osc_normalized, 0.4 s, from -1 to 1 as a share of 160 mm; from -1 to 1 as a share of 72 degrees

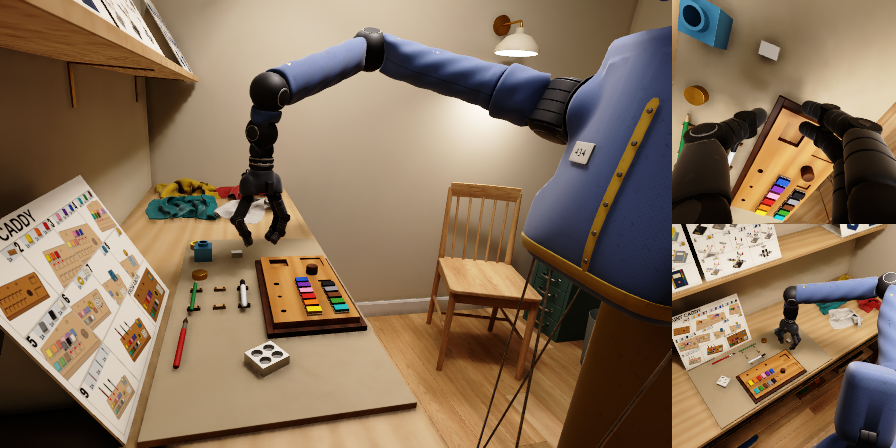R 786 -320 894, -1 0 -100, -86 -51 1, 43, tips 0 -34 177, 15 32 178, -15 32 178. Base. Camera 740 645 1237, -15 -94 -30, -99 13 8

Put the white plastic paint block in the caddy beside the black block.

[0.370, -0.316, -0.070, -0.002, -0.003, 0.017, 0.43, 0.000, 0.000, 0.000, 0.000, 0.000, 0.000, 0.000, 0.000, 0.000, 0.000, 0.000, 0.000]
